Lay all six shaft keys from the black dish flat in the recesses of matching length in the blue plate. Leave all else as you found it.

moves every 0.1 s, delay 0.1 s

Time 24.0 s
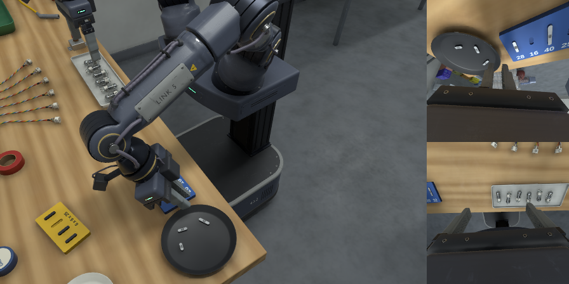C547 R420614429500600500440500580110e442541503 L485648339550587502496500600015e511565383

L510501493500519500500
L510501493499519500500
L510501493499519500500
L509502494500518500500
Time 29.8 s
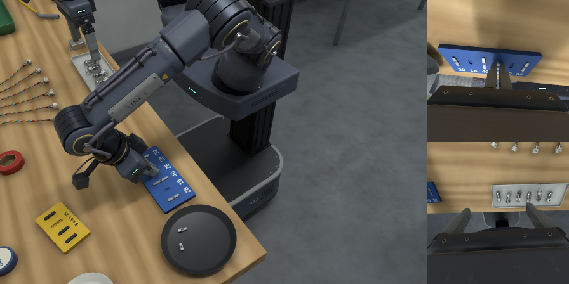C547 R420614429500600500440500580110e442540503 L464654364541586529441500581005e500569383

L500500502
L501501502
hold
hold
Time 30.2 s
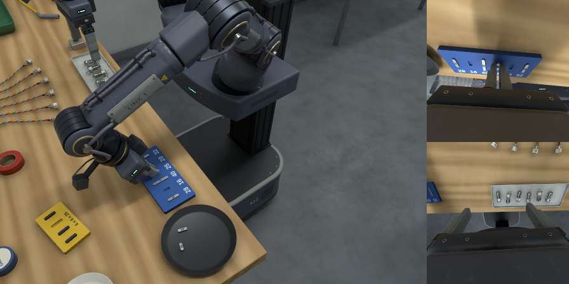C547 R420614429500600500440500580110e442540503 L464655364541587529442500581005e500569383

L501499501500500500510
hold
L501498501
hold
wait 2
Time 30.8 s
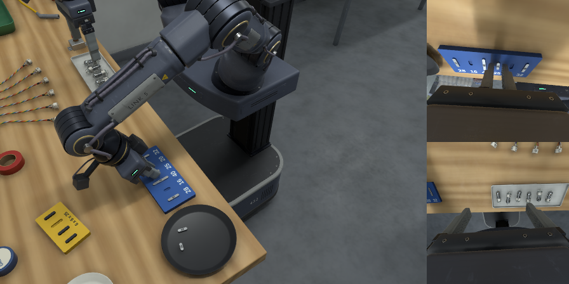C547 R420614429500600500440500580110e442540503 L464654364541587529442500581015e501568383

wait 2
L501491499
L504483494500501500500
L511482481500505500500
L518487468500508500500e507506493
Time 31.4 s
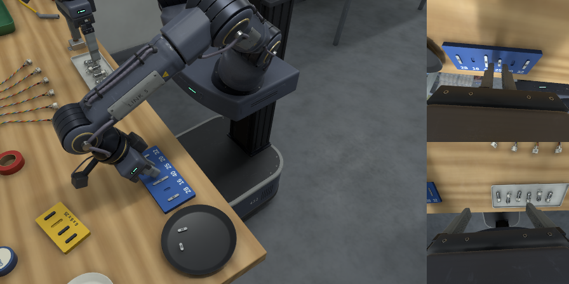C547 R420614429500600500440500580110e442540503 L465650362541587529443500582015e502567383

L522493459500510500500
L524497457500511500500
L524500456499512500500
L523503458499511500500
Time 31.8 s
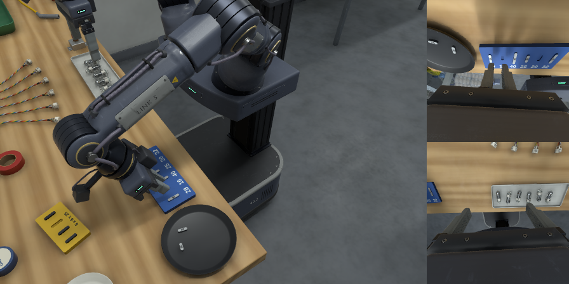C547 R420614429500600500440500580110e442541503 L474648345545586523455499589015e504572379

L520505464499509500500
L516507472499508500500
L511507481
L506506489500503500500
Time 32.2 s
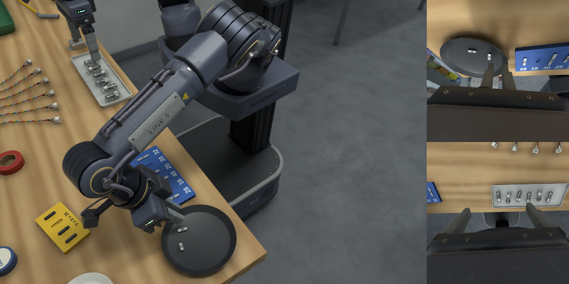C547 R420614429500600500440500580110e442541503 L482651330547587517467500594015e505577376

L502503496
hold
hold
hold
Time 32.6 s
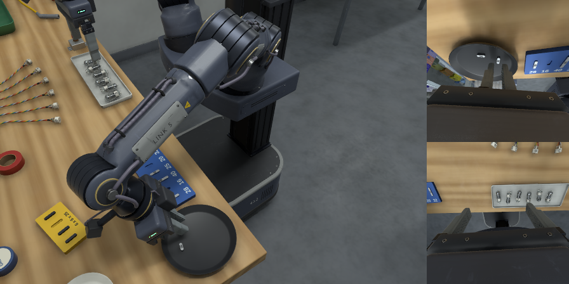C547 R420614429500600500440500580110e442541503 L483652328547587516468499595015e504578376

L501503501
L501506502499501500500
L501507502
L500505501
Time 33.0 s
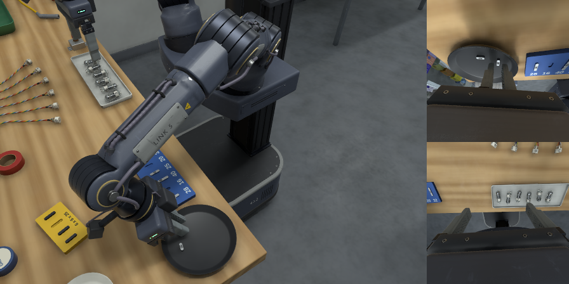C547 R420614429500600500440500580110e442541503 L483654328547587515469500595015e504578375

L500503501
hold
hold
L500499501500500500485
hold
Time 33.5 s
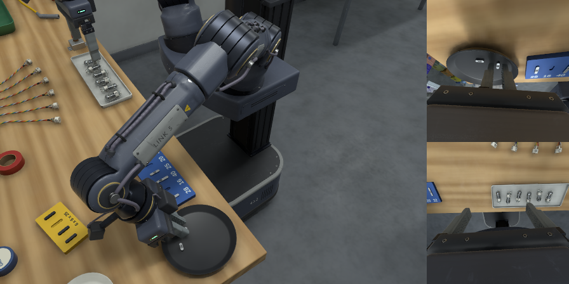C547 R420614429500600500440500580110e442541503 L483655328547587515469500595015e504579375

hold
hold
hold
hold
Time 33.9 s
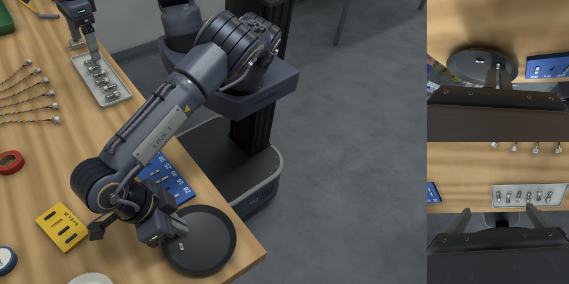C547 R420614429500600500440500580110e442541503 L483656328547587515469500595005e504579375

hold
hold
L499489505500499500500
L495480512500498500500
L487478527500495500500
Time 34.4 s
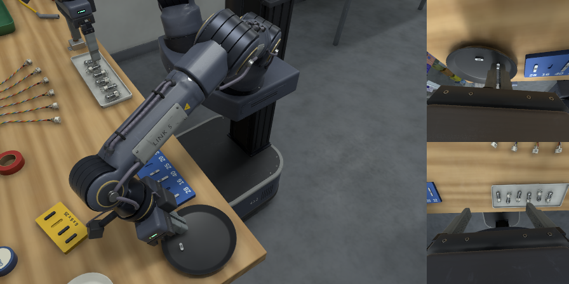C547 R420614429500600500440500580110e442541503 L482652330547587516468500595005e505576376

L479484541500492500500
L474490549500489500500e498485510
L472494552501489500500
L473499551501489500500
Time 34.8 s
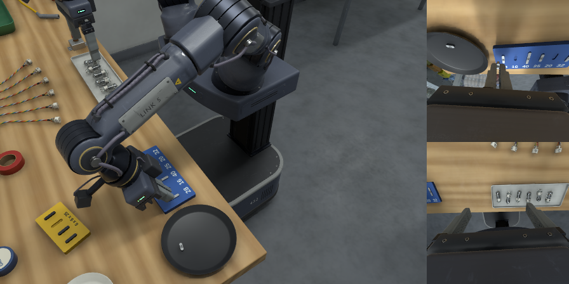C547 R420614429500600500440500580110e442540503 L472647348545587522455500590005e504569381

L474503550500489500500
L477506545500490500500
L480508538500492501500
L487510525501494501500
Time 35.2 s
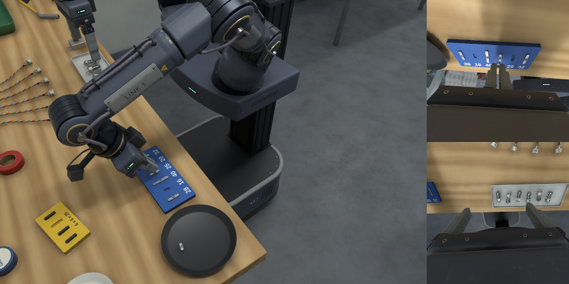C547 R420614429500600500440500580110e442540503 L462650366541587528444501583005e501566385

L493510514
L498506507
hold
hold
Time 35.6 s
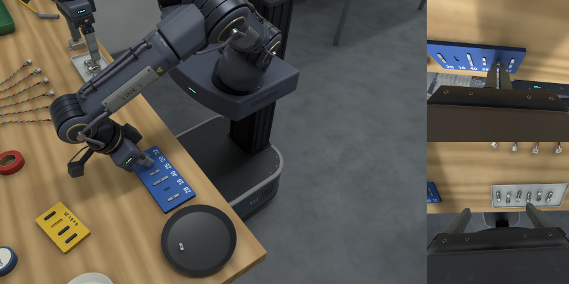C547 R420614429500600500440500580110e442540503 L461653370540587530441500581005e500567385

hold
hold
hold
L500500500
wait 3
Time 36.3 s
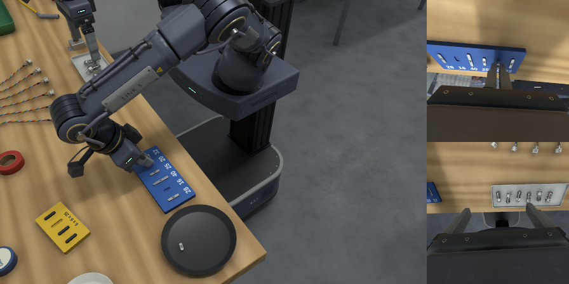C547 R420614429500600500440500580110e442540503 L461653370540587530442500581005e500567385

L501502501
L501504501
hold
L500501500
hold
